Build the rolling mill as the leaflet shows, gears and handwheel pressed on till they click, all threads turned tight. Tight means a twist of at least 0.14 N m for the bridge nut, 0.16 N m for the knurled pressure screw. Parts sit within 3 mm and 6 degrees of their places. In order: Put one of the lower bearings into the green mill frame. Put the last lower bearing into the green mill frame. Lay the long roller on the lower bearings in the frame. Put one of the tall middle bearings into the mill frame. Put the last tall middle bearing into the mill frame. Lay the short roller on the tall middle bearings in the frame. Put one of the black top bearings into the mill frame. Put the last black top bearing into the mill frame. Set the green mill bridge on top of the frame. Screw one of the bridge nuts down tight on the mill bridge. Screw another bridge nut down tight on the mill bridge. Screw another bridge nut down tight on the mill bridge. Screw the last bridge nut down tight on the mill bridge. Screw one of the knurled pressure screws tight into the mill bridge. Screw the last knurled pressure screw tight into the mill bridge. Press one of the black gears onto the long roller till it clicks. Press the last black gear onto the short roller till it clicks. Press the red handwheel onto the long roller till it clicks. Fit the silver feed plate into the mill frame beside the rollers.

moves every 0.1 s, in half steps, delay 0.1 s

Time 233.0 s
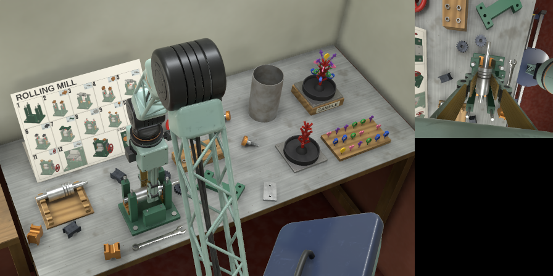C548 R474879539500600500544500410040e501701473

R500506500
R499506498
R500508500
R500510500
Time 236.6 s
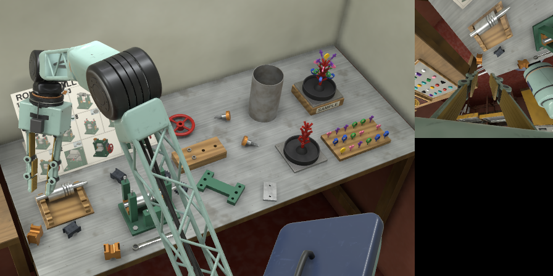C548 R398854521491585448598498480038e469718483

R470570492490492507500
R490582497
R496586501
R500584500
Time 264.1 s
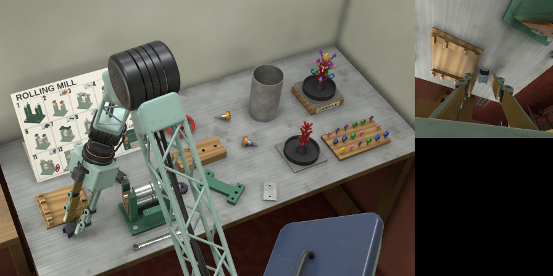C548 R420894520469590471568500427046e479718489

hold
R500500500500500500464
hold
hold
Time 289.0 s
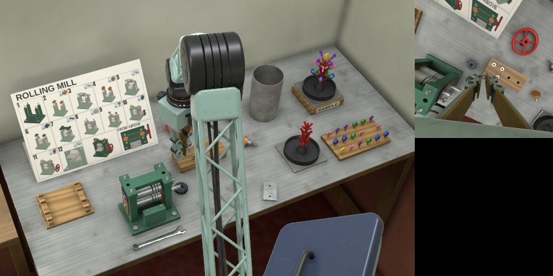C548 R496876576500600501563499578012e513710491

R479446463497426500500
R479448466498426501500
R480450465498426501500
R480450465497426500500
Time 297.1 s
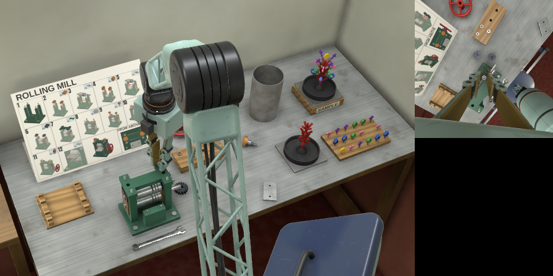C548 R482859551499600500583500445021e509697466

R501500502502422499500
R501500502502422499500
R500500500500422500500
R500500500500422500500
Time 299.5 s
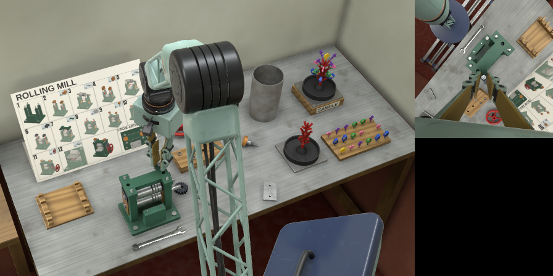C548 R482859551500600500413500550021e509697466

hold
hold
hold
hold
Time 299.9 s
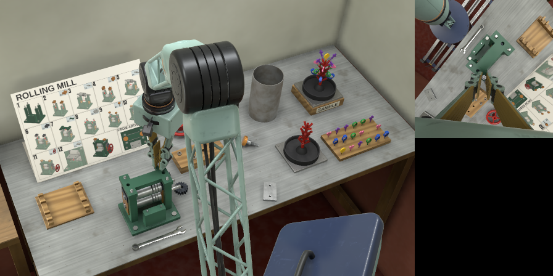C548 R482859551500600500413500550012e509697466

hold
hold
R500500500500534500500
R500500500500568500500
R500500500500580500500
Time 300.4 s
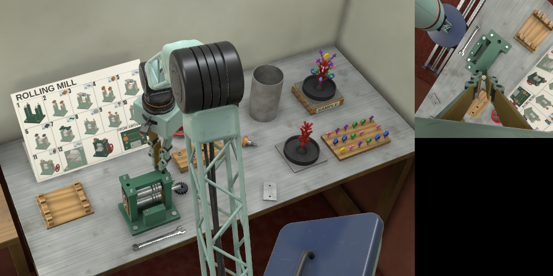C548 R482859551500600500424500565012e509697466

R498500501500580500500
R498500501500580500500
R498500501500580500500
R498500501501582502500
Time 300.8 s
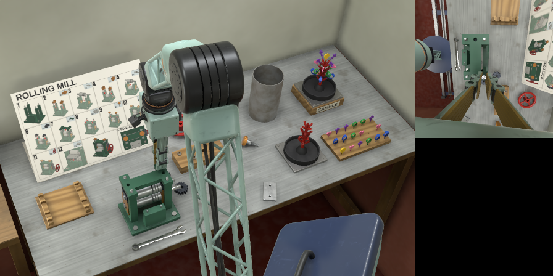C548 R482859551500600500475500597012e509697466

R498500501501582502500
R498500501500580500500
R498500501500580500500
R498500501500580500500
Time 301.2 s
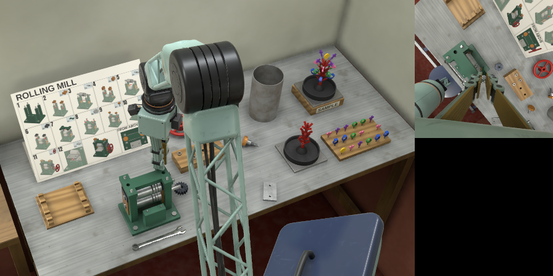C548 R482859551501600500537500593012e509697466

R500498503501580502500
R500498503501580502500
R500498503501580502500
R500498503500580500500
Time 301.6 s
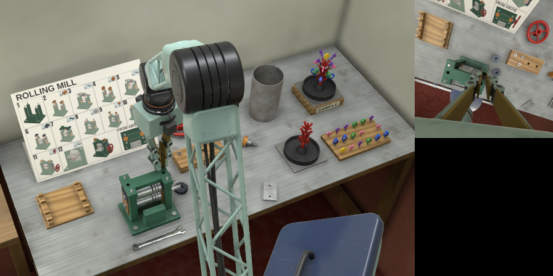C548 R482859551500600500584500555012e509697466

R500498503500580500500
R500498503500582500500
R500498503500582500500
R500498503500580500500
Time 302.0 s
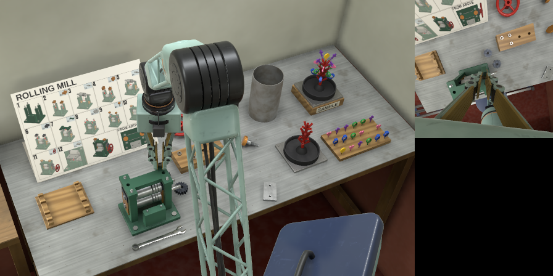C548 R482859551500600499600500495012e509697466

R500498503503580500500
R500498503502580499500
R500498503500580500500
R502498503500580500500
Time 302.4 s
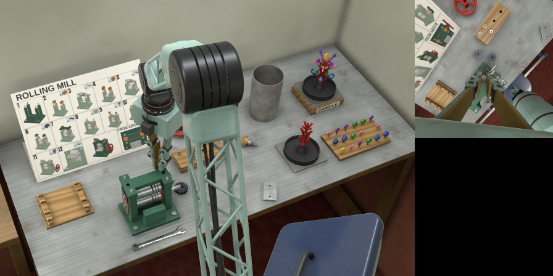C548 R482859551500600500579499439012e509697466

R501498502501582502500
R501498502502582499500
R501498502500580500500
R501498502500580500500
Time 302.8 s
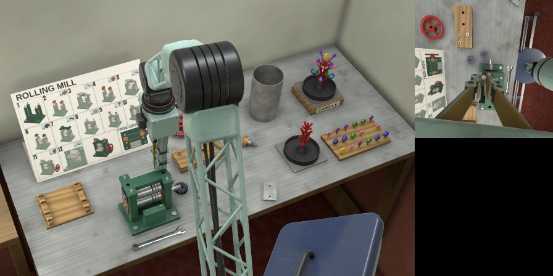C548 R482859551500600500528500404012e509697466

R501498502500580500500
R501498502502580499500
R501498502502580499500
R501498502500580500500
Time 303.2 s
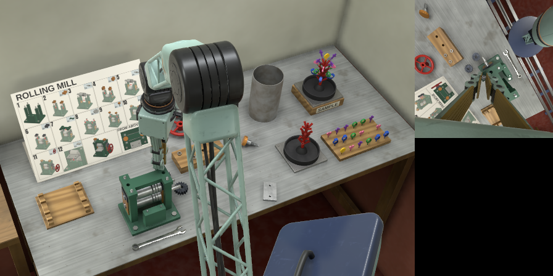C548 R482859551500600500467500405012e509697466

R501498502500580500500
R501498502500582500500
R500498500500570500510
R500498500500540500509
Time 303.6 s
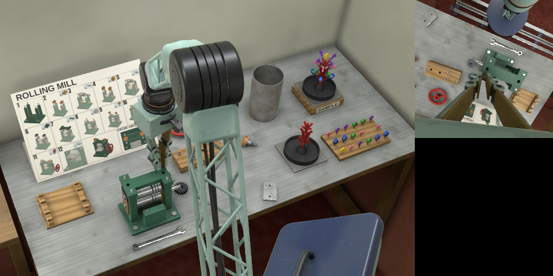C548 R482859551500600500419499441012e509697466

hold
hold
R500500500500494500500
R500502500500480500500
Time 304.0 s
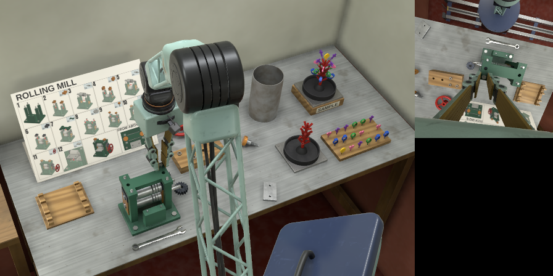C548 R482859551500600500413500450021e509697466

R500502500500464500500
R500502500500442500500
R502500499500426500500
R500500500500422500500
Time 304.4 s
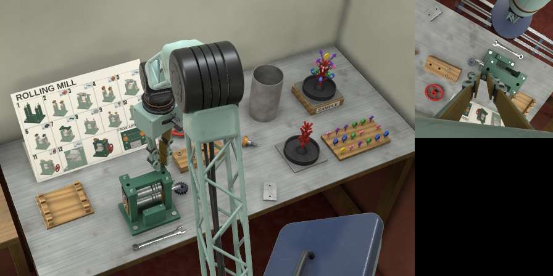C548 R482859551500600500435500424021e509697466

R500500500500422500500
R500500500500422500500
R500500500500422500500
R500500500500422500500
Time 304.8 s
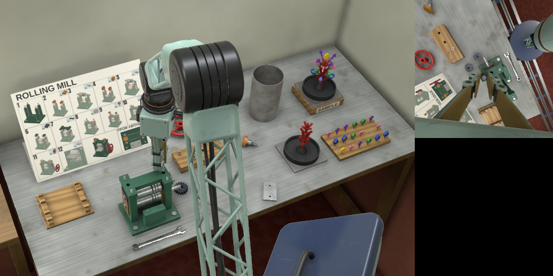C548 R482859551500600500490500401021e509697466

R500500500500422500500
R500500500500422500500
R500500500500422500500
R500500500500422500500
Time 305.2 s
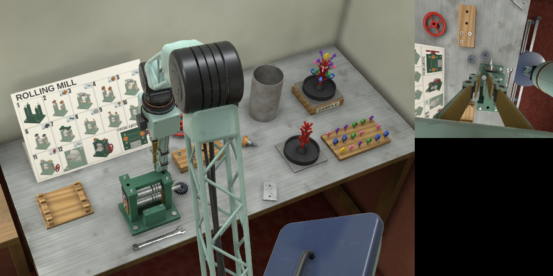C548 R482859551500600500548500412021e509697466

R500500500500422500500
R500500500500422500500
R500500500500420500500
R500500500500420500500
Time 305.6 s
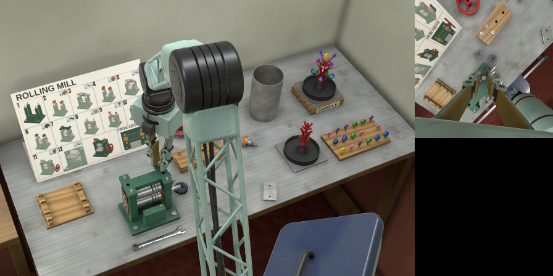C548 R482859551500600500589500455021e509697466

R500500500500422500500
R500500500500422500500
R500500500500422500500
R500500500500422500500
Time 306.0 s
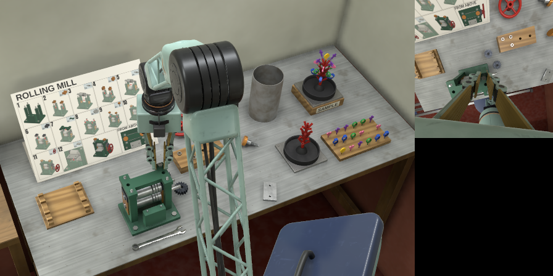C548 R482859551500600500599500514021e509697466

R500500500500422500500
R500500500500422500500
R500500500500422500500
R500500500500422500500
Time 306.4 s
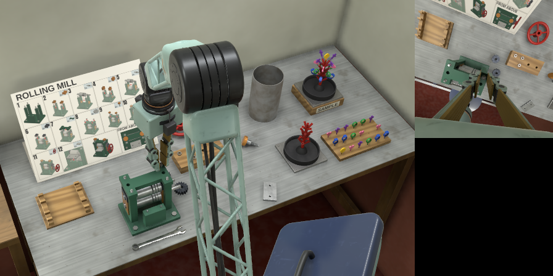C548 R482859551500600500574500568021e509697466

R500500500500422500500
R500500500500422500500
R500500500500422500500
R500500500500422500500
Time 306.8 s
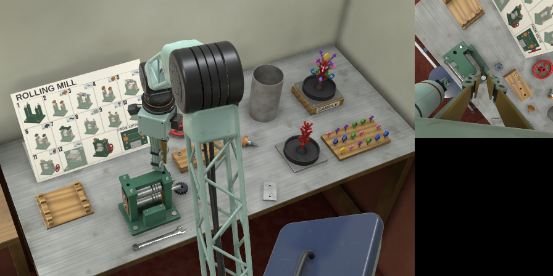C548 R482859551500600500522500597021e509697466

R500500500500422500500
R500500500500422500500
R500500500500422500500
R500500500500422500500
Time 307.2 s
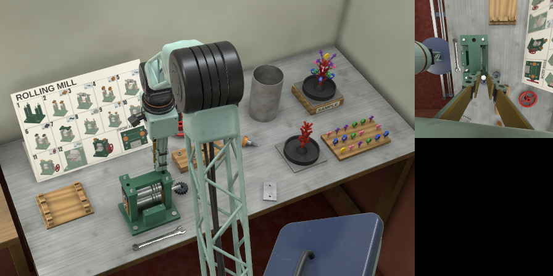C548 R482859551500600500463500593021e509697466

R500500500500422500500
R500500500500420500500
R500500500500436500500
R500500500500470500500
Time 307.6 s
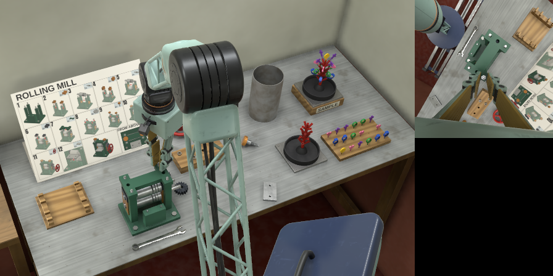C548 R482859551500600500417500557021e509697466

hold
R500500500500500500500
R500500500500500500486
hold
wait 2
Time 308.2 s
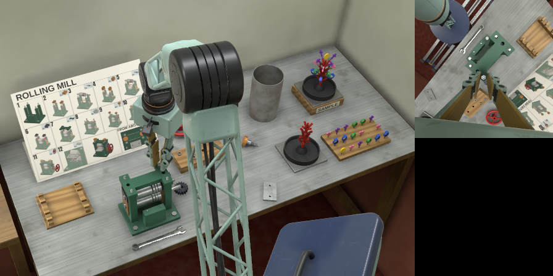C548 R482859551500600500413500550019e509697466

hold
hold
hold
hold
R500498500501534502500
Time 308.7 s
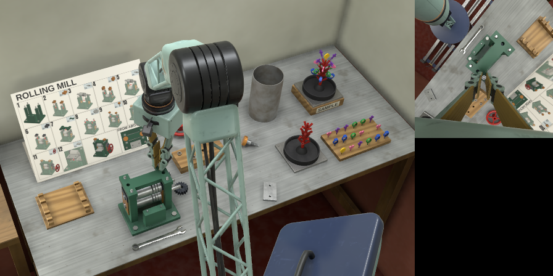C548 R482859551500600500413500550012e509697466

R500498500501570502500
R500498500500582500500
R498498501500580500500
R498498501500580500500
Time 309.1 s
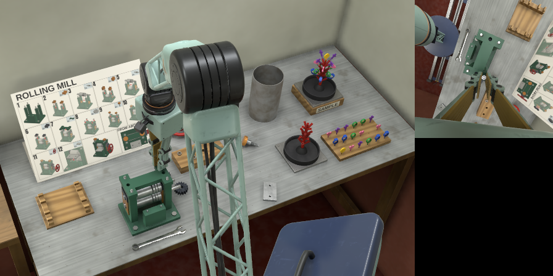C548 R482859551500600500441500581012e509697466

R498498501500580500500
R500498503500580500500
R501498502500580500500
R500498503500580500500
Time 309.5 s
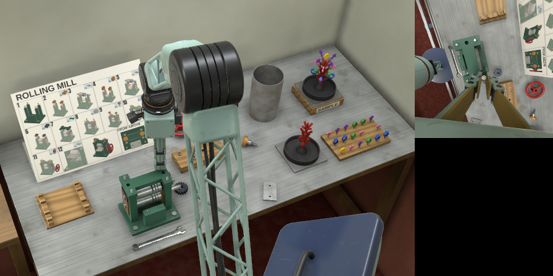C548 R482859551500600500499500600012e509697466

R498498501500582500500
R498498501501580502500
R500498503501580502500
R500498503500580500500
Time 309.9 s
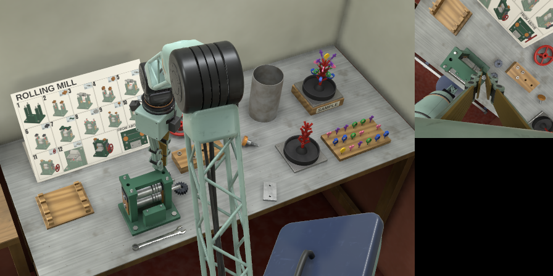C548 R482859551500600500557500582012e509697466

R500498503500580500500
R500498503500580500500
R500498503500582500500
R500498503500582500500
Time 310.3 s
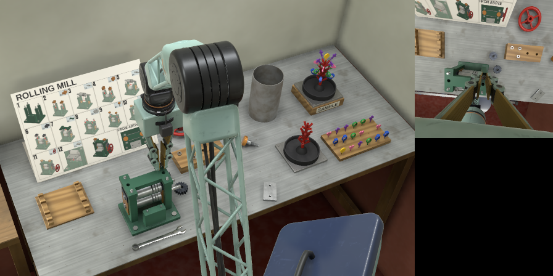C548 R482859551500600499594500534012e509697466

R501498502503580500500
R501498502503580500500
R500498503500580500500
R500498503500580500500
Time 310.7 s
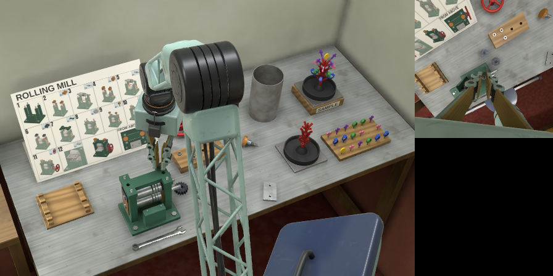C548 R482859551500600500596500473012e509697466

R500498503500582500500
R501498502502582499500
R501498502500580500500
R501498502501580502500
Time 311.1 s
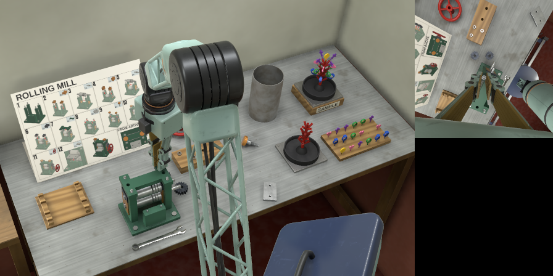C548 R482859551500600499562499422012e509697466

R501498502500580500500
R501498502502580499500
R501498502502580499500
R501498502500580500500
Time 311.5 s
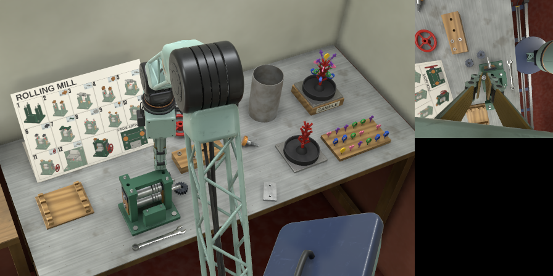C548 R482859551500600500506500400012e509697466

R501498502500582500500
R501498502500582500500
R501498502500580500500
R501498502500580500500
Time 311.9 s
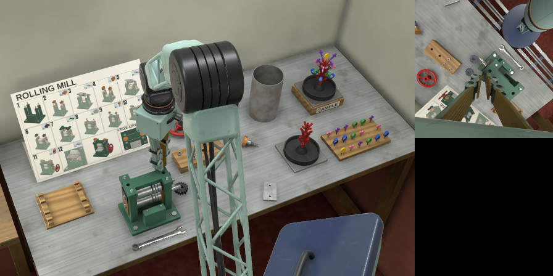C548 R482859551500600500446500416012e509697466

R501498502500570500510
R501498502500540500509
hold
hold
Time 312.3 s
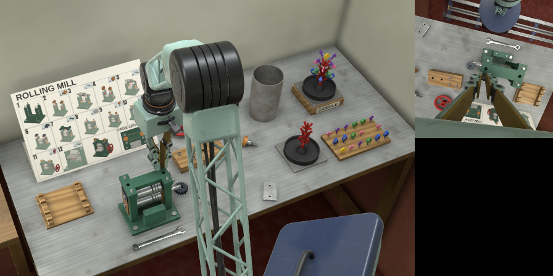C548 R482859551500600500413499450013e509697466

hold
R499500498
R499500498500494500500
R500500500500480500500
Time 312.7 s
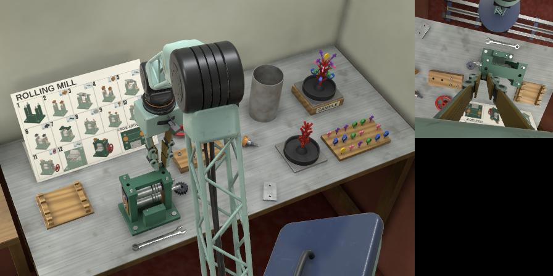C548 R482859551500600500413500450021e509697466

R500500500500464500500
R500500500500444500500
R500500500500428500500
R500500500500422500500
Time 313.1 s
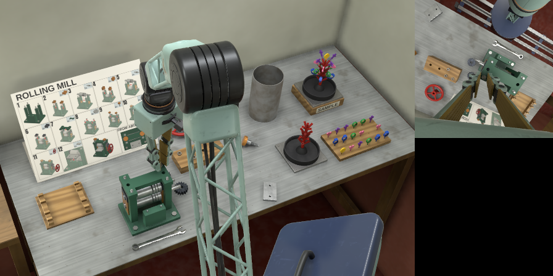C548 R482859551500600500435500424021e509697466

R500500500500420500500
R500500500500422500500
R500500500500422500500
R500500500500422500500
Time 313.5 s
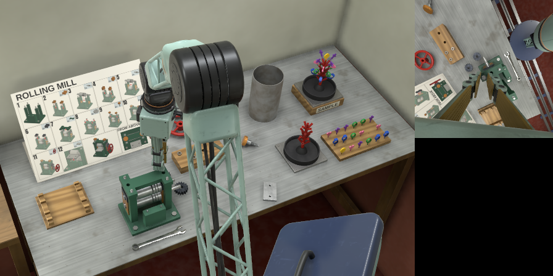C548 R482859551500600500490500401021e509697466

R500500500500422500500
R500500500500422500500
R500500500500422500500
R500500500501420502500
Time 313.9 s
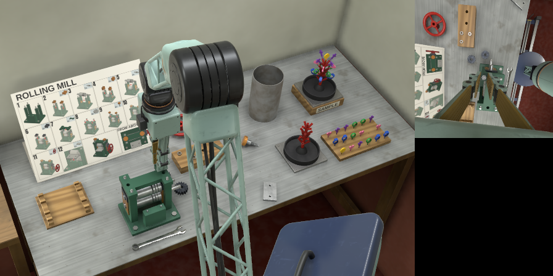C548 R482859551500600500548500412021e509697466

R500500500500420500500
R500500500500422500500
R500500500500422500500
R502500499500422500500
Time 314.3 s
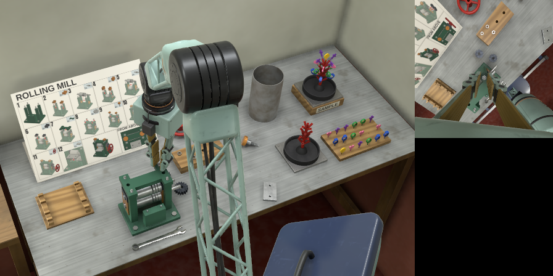C548 R482859551500600500590500455021e509697466

R500500500500422500500
R500500500500422500500
R500500500500422500500
R500500500500422500500
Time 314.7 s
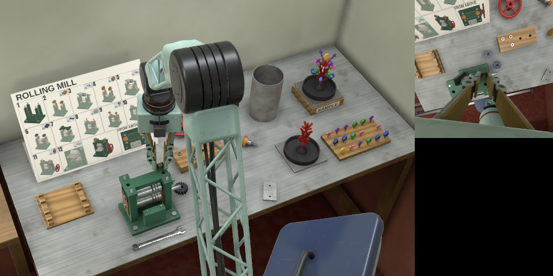C548 R482859551500600500599500514021e509697466

R500500500500422500500
R500500500500422500500
R500500500500422500500
R500500500500422500500
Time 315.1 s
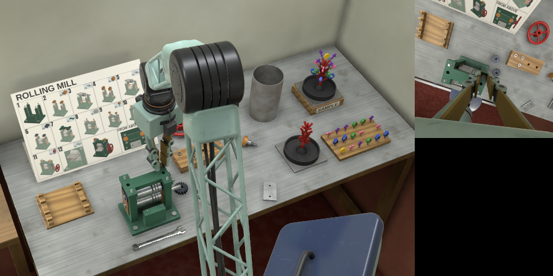C548 R482859551500600500574500567021e509697466

R500500500500422500500
R500500500500422500500
R500500500500422500500
R500500500500422500500
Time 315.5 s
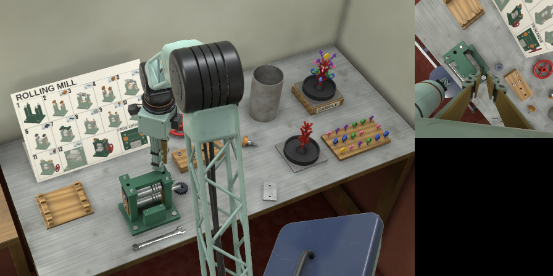C548 R482859551500600500522500597021e509697466

R498500501500422500500
R500500500501422502500
R500500500501422502500
R500500500500422500500
